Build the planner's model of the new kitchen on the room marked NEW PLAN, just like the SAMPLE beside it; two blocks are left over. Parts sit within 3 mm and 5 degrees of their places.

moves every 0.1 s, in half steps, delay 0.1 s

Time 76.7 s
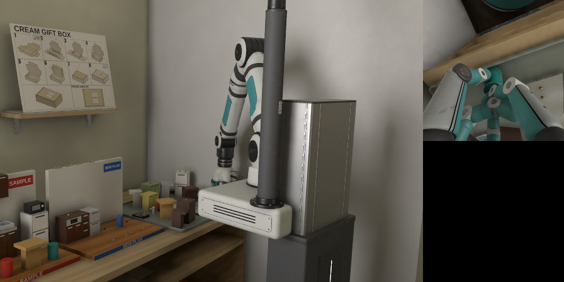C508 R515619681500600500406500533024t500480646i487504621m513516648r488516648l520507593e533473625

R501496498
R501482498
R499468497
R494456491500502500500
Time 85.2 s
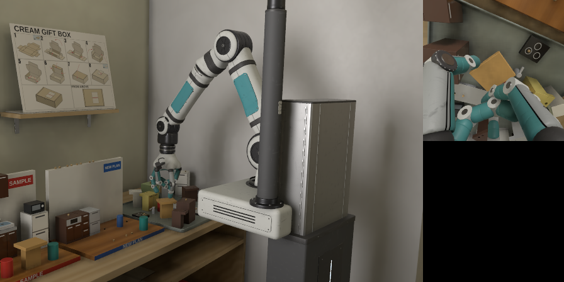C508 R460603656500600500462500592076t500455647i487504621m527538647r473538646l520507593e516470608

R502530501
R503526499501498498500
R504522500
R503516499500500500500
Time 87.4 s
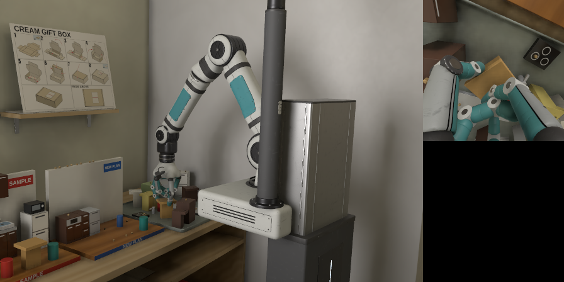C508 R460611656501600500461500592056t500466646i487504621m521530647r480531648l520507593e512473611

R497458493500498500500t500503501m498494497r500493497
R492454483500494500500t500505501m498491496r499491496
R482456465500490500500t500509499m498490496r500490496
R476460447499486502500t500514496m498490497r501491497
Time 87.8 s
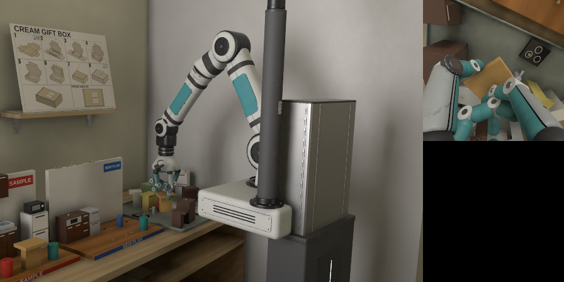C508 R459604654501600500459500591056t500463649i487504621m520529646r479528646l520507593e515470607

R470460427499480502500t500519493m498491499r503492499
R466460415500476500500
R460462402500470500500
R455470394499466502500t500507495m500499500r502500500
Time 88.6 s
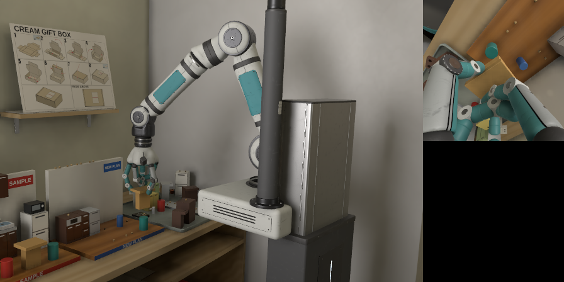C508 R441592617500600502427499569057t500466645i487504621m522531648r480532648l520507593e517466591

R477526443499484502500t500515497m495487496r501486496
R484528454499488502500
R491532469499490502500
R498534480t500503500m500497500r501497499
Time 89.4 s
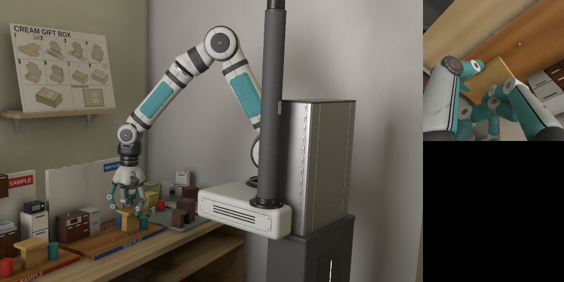C508 R434605600499600501417498555057t500464648i487504621m521530648r480530647l520507593e506470588

Rt500516493m498489496r503489496
hold
hold
Rt500504499m498499499r499498500
R503500502499500497500t500506499m497498499r498496500
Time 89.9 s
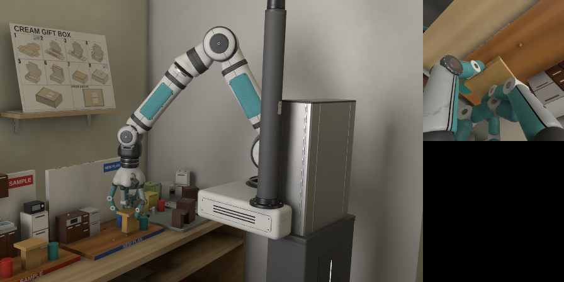C508 R434605600499600501417498555055t500465647i487504621m522529647r480530647l520507593e506470588

R502504504499502494500t500509499m496497499r498495500
R500508504499504494500t500512497m497494498r499492498
R501508503500504496500t500514496m498491498r501491498
R502506501t500516493m499488497r503489496
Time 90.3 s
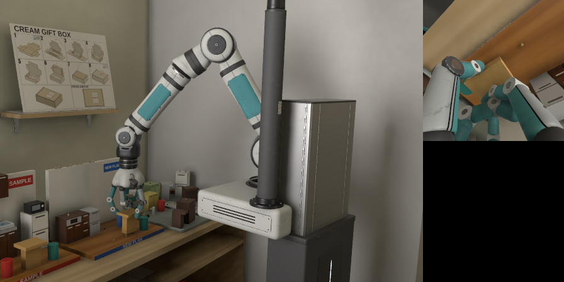C508 R434607601502600500418501557057t500465648i487504621m519531647r478530648l520507593e504471589

R502506501
R502508501
R503508499t500502498m501496499r502498499
R503510499t500504498m502494499r504497499
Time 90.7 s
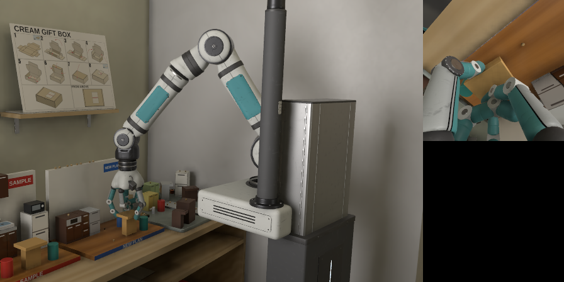C508 R434608601503600501418502557056t500466647i487504621m519531647r478530647l520507593e502472589

Rt500506497m503492499r505495498
Rt500510497m503490499r505493499
Rt500509497m501496500r502495499
R504496500t500507499m498502501r499498501
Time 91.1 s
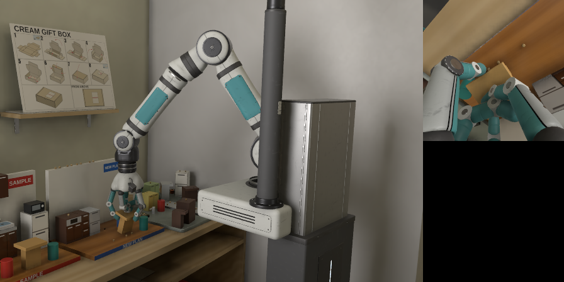C508 R434610601503600501418502557047t500470645i487504621m523524646r483526646l520507593e502473589

Rt500505500i497501495m496506501r496500501
Rt500502501i496502493m494508500r493502501
R504496500t500498501i497501496m494507499r493504501
Rt500493501i498501498m497504498r494504500
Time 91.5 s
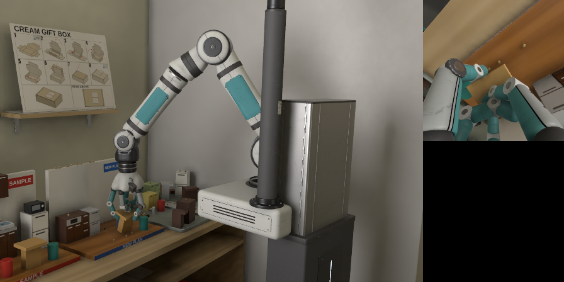C508 R434610601503600501418502557050t500472646i486505619m518531647r478527647l520507592e502473589

Rt500490500m502498499r500502499
Rt500495500i498500499m504496500r503500499
Rt500499500m504495501r505498500
Rt500503500
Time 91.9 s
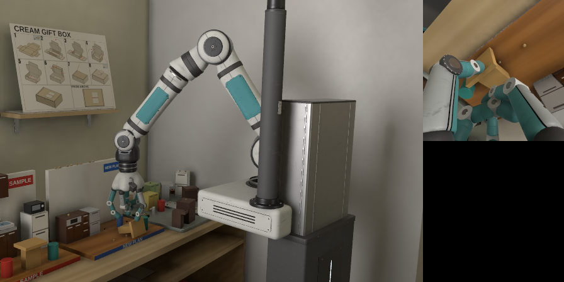C508 R434609601503600501418502557057t500464647i486504621m519530646r477530647l520507592e502472589

hold
R503494499
R503480499
R502468501500494500500
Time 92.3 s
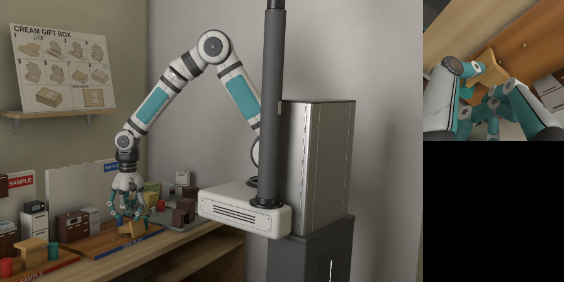C508 R434609601503600501418502557052t500467647i486504621m520528647r479528647l520507592e502472589

R501468503500478500500
R501478503499462502500
R498486503497446501500
R494492506498436499500
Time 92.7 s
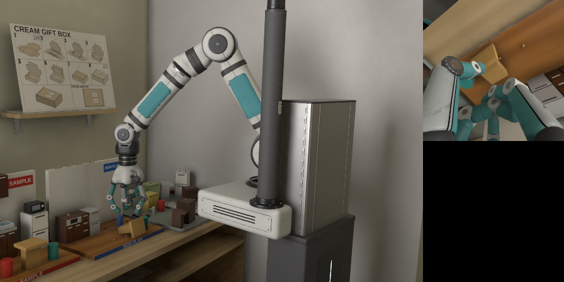C508 R434604601502600501410502544052t500467647i486504621m520528647r479528647l520507592e506470588

R492498505500430500500
R493502503499428502500
R494506501497428501500
R496508502499428502500
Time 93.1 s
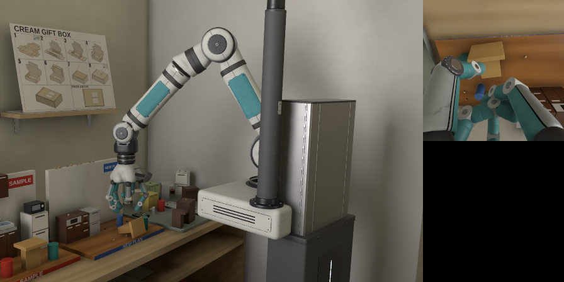C508 R432603602502600501400502494052t500467647i486504621m520528647r479528647l520507592e505471589

R497508501499426502500
R499508502500426500500
R499510502500430500500
R500510500500434500500
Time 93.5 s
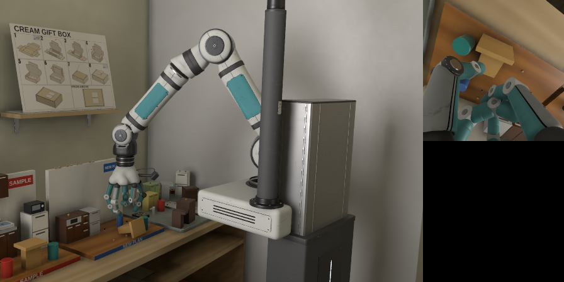C508 R431606603501600501422501438052t500467647i486504621m520528647r479528647l520507592e503472589

R502510501499442502500
R502512501499456502500
R502518501500474500500
R500520500500488500500
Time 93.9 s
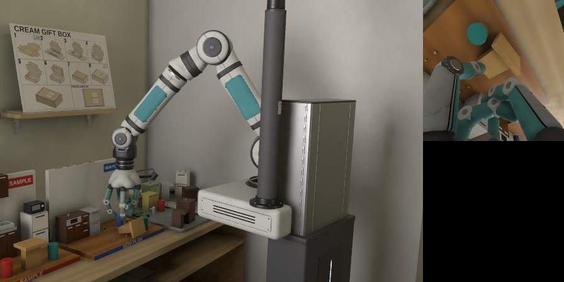C508 R431609603500600500451501413052t500467647i486504621m520528647r479528647l520507592e500474590

R502512501
hold
hold
R503498499
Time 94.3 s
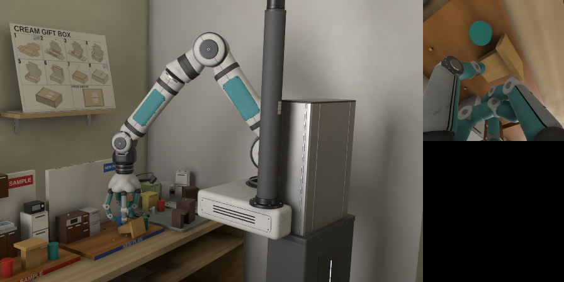C508 R430611603500600500454501411052t500467647i486504621m520528647r479528647l520507592e499474590

hold
hold
hold
R501498498
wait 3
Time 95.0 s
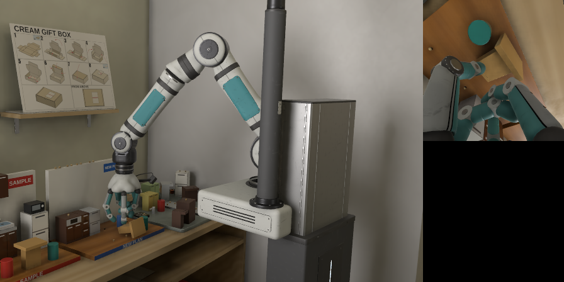C508 R430611602500600500454501411052t500467647i486504621m520528647r479528647l520507592e499474590

Rt500486500m498497500r503497500
hold
Rm498497500
hold
hold
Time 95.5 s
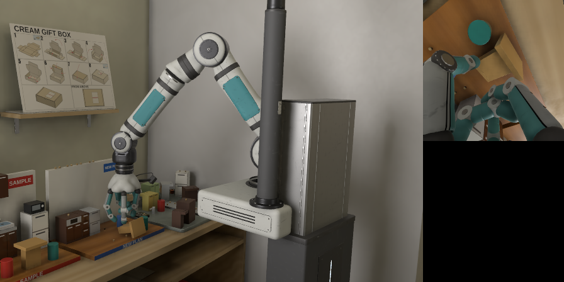C508 R430611602500600500454501411056t500454647i486504621m518526647r482525647l520507592e499474590

hold
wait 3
R503512502
R504526505500502500500
R504530505
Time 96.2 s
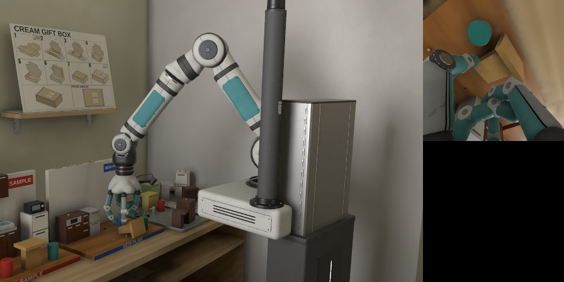C508 R431614603501600500453501412056t500453647i486504621m518525647r482525647l520507592e497476590

R503526502
R503520499
R503514499
R502508501
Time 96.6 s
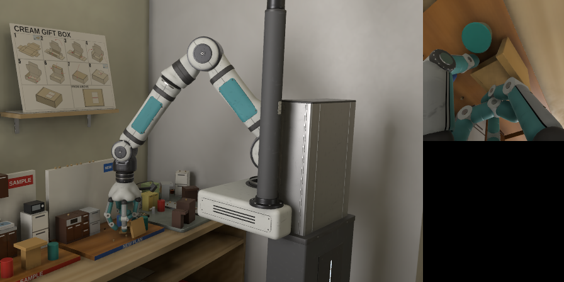C508 R431619603501600500453501412056t500453647i486504621m518525647r482525647l520507592e494478591

hold
hold
hold
Rt500512500m496494501r504494501
hold
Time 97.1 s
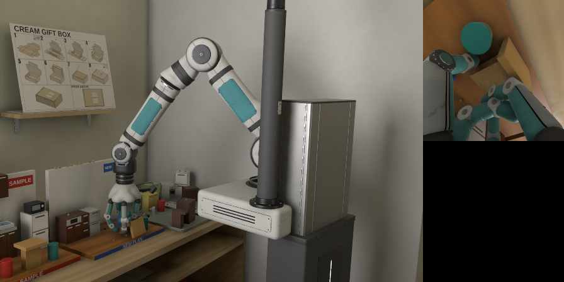C508 R431620603501600500453501412054t500455647i486504621m517524647r483524647l520507592e494478591

Rm496494501r504494500
Rt500507499m495492498r505492498
Rt500510498m494492498r506491497
R503498499t500514496m494491497r506491497
Rt500517495m494490497r506490497
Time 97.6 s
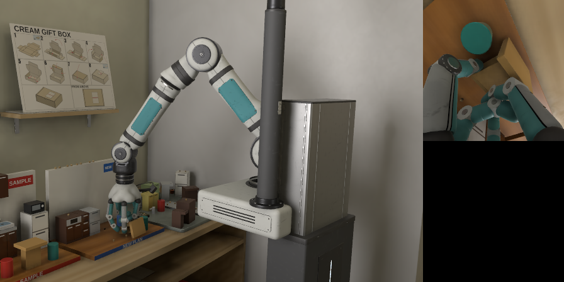C508 R431620603501600500453501412041t500462648i486504621m514520649r486520649l520507592e494478591

Rt500520492
Rt500522490r505490496
Rr504490496
hold
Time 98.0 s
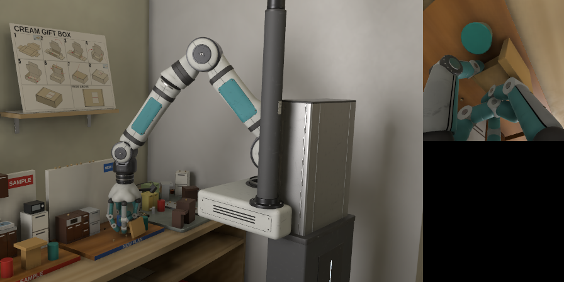C508 R431619603500600500453501412041t500465647i486504621m513521650r487521650l520507592e494478591

hold
R503486499
R502470501
R506458509500502500500
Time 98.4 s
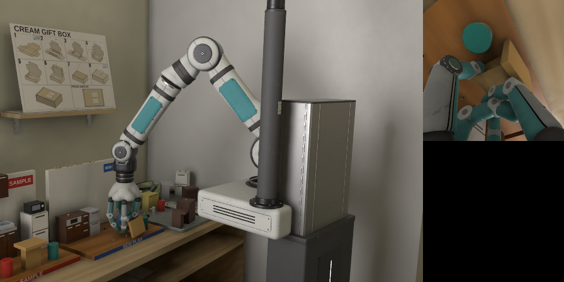C508 R431618603501600500453501412041t500466646i486504621m513522650r486522650l520507592e495477591

R514452518
R527454533
R540460546500502500500
R556466558
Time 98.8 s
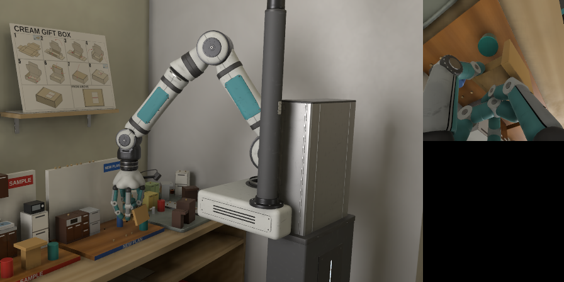C508 R434608608501600500452500412041t500466646i486504621m513523651r486522650l520507592e502473591

R571468568502504501500
R582468577
R588468583500504500500
R591468585500506500500
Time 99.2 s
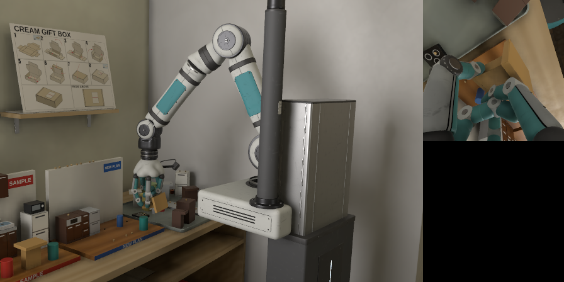C508 R452601626500600500449500414041t500466646i486504621m513523651r486522650l520507592e518466595

R593470586501506498500
R593476586501506498500
R593486586501506498500
R593500589501506498500
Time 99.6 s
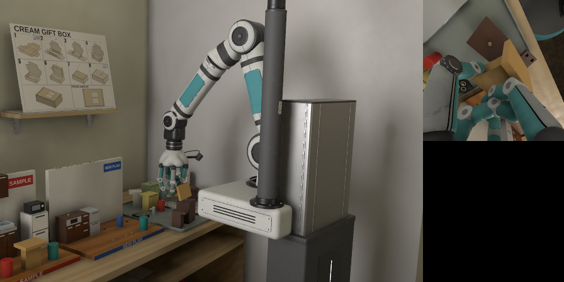C508 R470596642499600500446500416041t500466646i486504621m513523651r486522650l520507592e527464596

R592512590501504498500
R591524589501504498500
R587534587501506498500
R583540582501506498500
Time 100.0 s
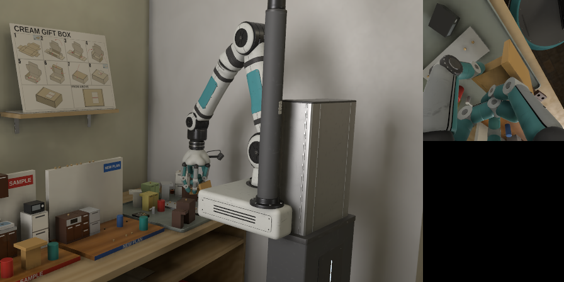C508 R492601663500600500442499418041t500466646i486504621m513523651r486522650l520507592e531465605

R576540578
R567538567503502499500
R558536557503504499500
R549532547
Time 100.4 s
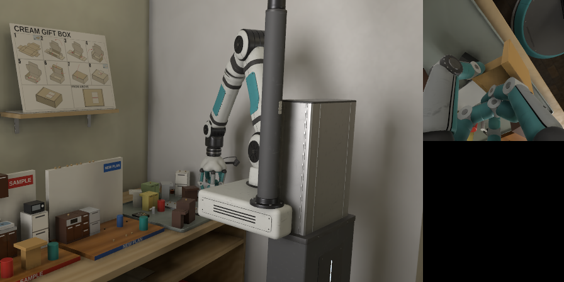C508 R507609678499600500440500420041t500466646i486504621m513523651r486522650l520507592e532469617

R541528537500502500500
R531524529
R526522523
R517524515
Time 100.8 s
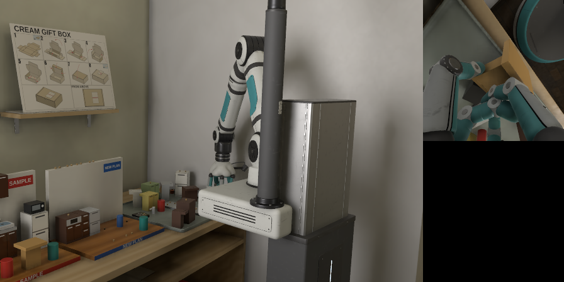C508 R513615684499600500439499421041t500466646i486504621m513523651r486522650l520507592e533472623

R508524505
R503514502
hold
R501496498
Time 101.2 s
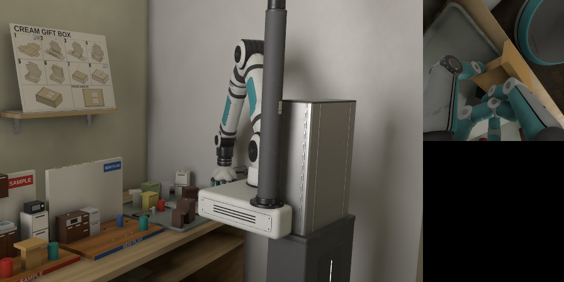C508 R515619686499600500439499420041t500466646i486504621m513523651r486522650l520507592e533475628

hold
hold
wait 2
R499498497
hold
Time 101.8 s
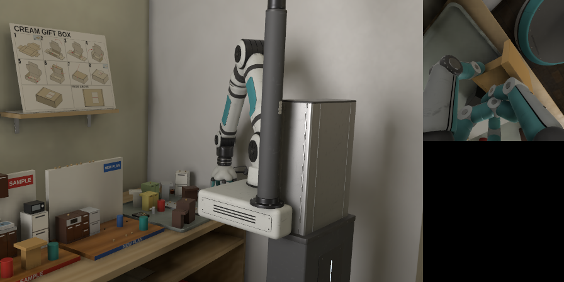C508 R515619686499600500439500421041t500466646i486504621m513523651r486522650l520507592e533474627

hold
hold
R503504502499500502500
R507510504495500504500
R507510504495500504500
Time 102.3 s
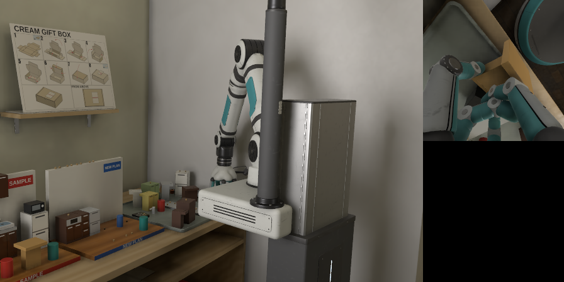C508 R515620686499600499439499421041t500466646i486504621m513523651r486522650l520507592e533475629

R504506500
R504504498
R501502498
hold
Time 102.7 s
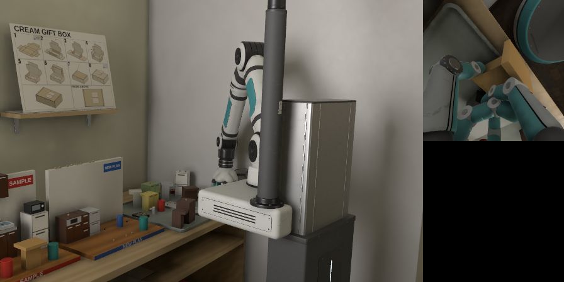C508 R516621687497600497439496421041t500466646i486504621m513523651r486522650l520507592e533476630

hold
hold
Rt500493500m504506500r496506500
Rt500489500m505507500r495507500
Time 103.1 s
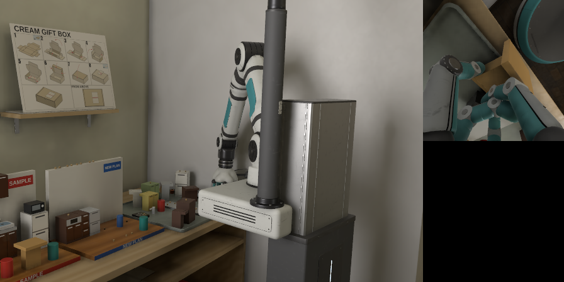C508 R515621687497600497439496421043t500466646i486504621m513523651r486523650l520507592e533476631

Rt500486500
Rt500492500m504504500r496504500
Rt500501500m503500498r498500498
Rt500505501m503500498r498500498
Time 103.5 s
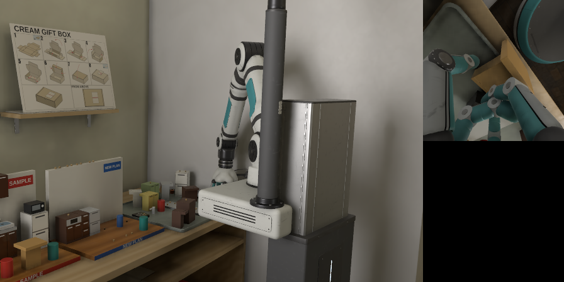C508 R515621687497600497439496421060t500454646i486504621m518529650r481529650l520507592e533476630

hold
Rm501500498r499500498
Rt500501500
hold
Rm501500499
hold
R501496498
R501484498
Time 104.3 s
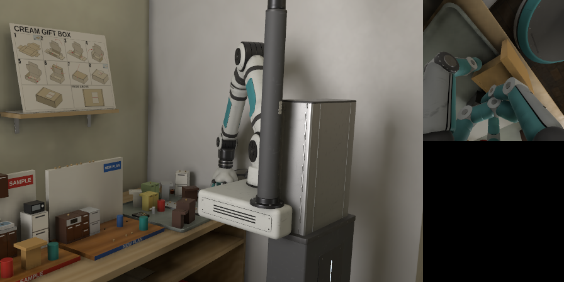C508 R515621687497600497439496421057t500459647i486504621m520528647r480528647l520507592e533476630

R503470499
R504458498499502502500
R507456497501508503500
R509464496500524507500
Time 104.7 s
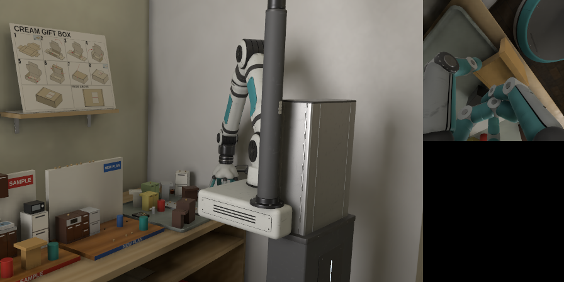C508 R516616687497600497439496421057t500459647i486504621m520528646r480528647l520507592e534474627

R511474497499540509500
R513478498497554512500
R515480495496562514500
R518480494495566516500
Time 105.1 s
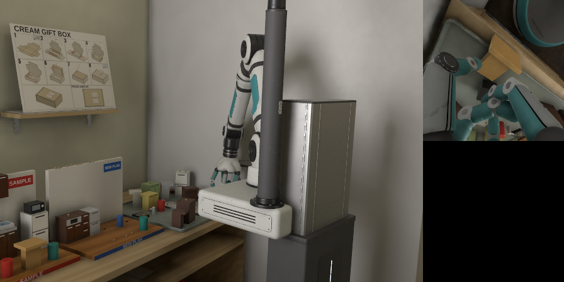C508 R517610686490599499420491441057t500459647i486504621m520528646r480528647l520507592e538470622

R517482496492568516500
R517486496492568516500
R518488494489568517500
R519490495489568517500
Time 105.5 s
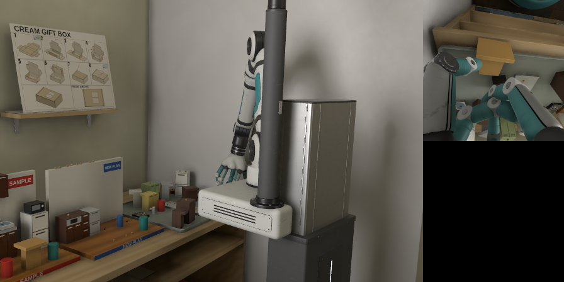C508 R520606686478598502403479488057t500459647i486504621m520528646r480528647l520507592e542468618

R519492495488568516500
R518494494487566518500
R518496494484566518500
R519500495484566518500
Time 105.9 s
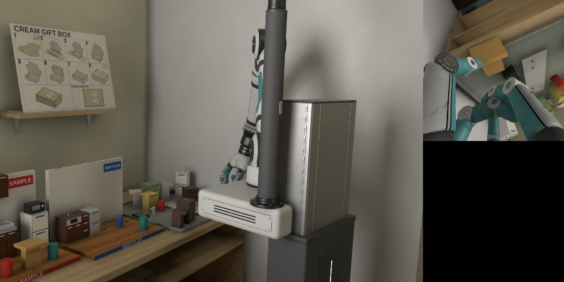C508 R524604685468594507414468539057t500459647i486504621m520528646r480528647l520507592e546467615

R519504495484566518500
R518506494481566519500
R518508494481564519500
R517508496480564521500
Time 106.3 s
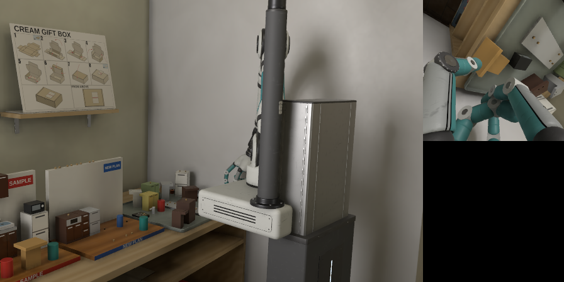C508 R528605684460591514449466579057t500459647i486504621m520528646r480528647l520507592e549467615

R515508495478564520500
R517510496478564520500
R515512495478564520500
R517512496477564521500
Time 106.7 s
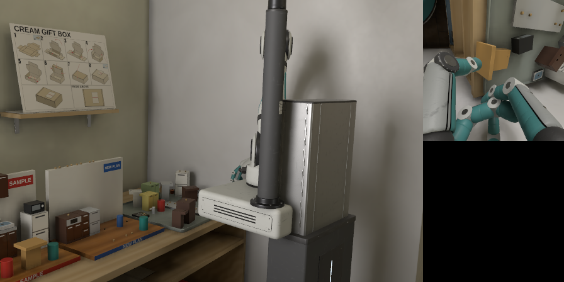C508 R531607684455586522505478597057t500459647i486504621m520528646r480528647l520507592e552467616

R517512496477562521500
R518514494477562521500
R518514494479560522500
R518512494481554519500
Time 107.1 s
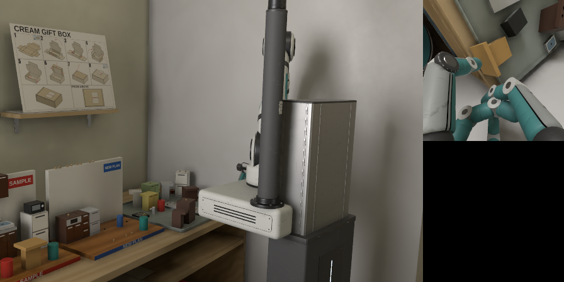C508 R534610683453584528546496589057t500459647i486504621m520528646r480528647l520507592e554468618

R516512493483546516500
R512510496487536513500
R509508496489526510500
R506504499495514504500
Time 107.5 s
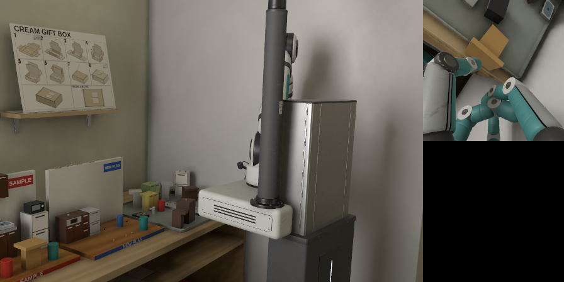C508 R538613682453581535575516564057t500459647i486504621m520528646r480528647l520507592e557470620

R503500499
R501498498500500500500
hold
hold
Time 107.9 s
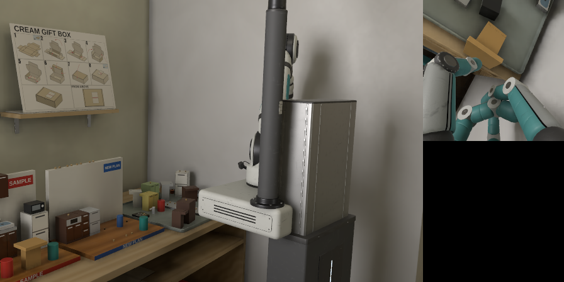C508 R539613682454581535577517561057t500459647i486504621m520528646r480528647l520507592e557470620

Rt500494500m506509500r494508500
Rr493509501
Rm506509500r493509501
Rr493510500
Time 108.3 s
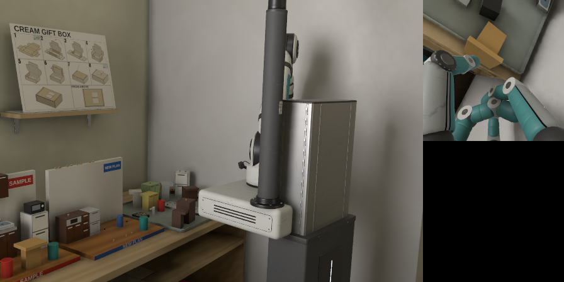C508 R539613682454581535577517561072t500454647i486504621m525535647r475535647l520507592e557469620

Rr493509500
Rr493509499
Rr495507499
hold
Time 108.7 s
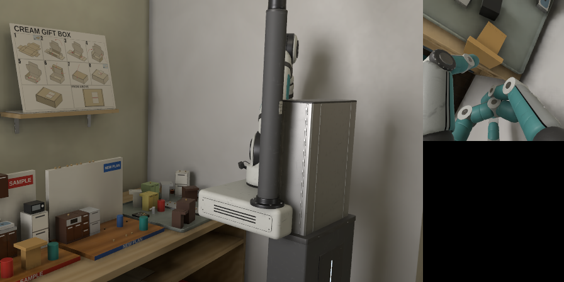C508 R539613682454581535577517561083t500453647i486504621m527538647r468545647l520507592e557469620

hold
Rr499501500
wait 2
R500484500
R498470499
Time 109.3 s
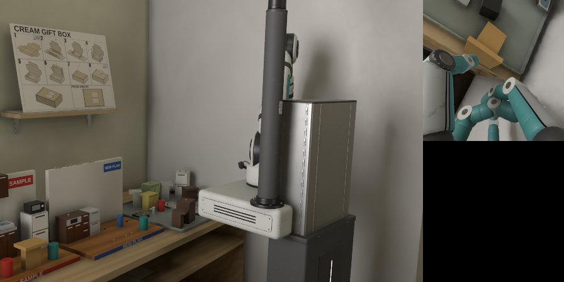C508 R539613682454581535577517561086t500453647i486504621m527538647r465548647l520507592e557469620

R490466496
R480474495
R468492492
R459510486
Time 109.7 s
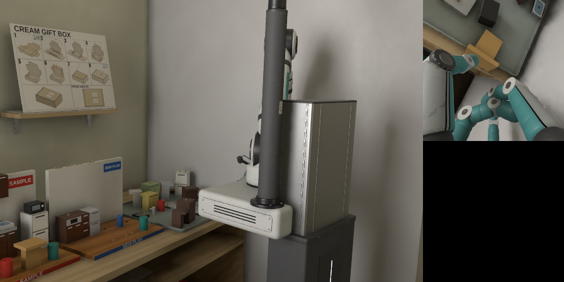C508 R536607682454581536577517561086t500453647i486504621m527538647r465548647l520507592e553466613

R463522487
R473528490
R487530494
R497526498
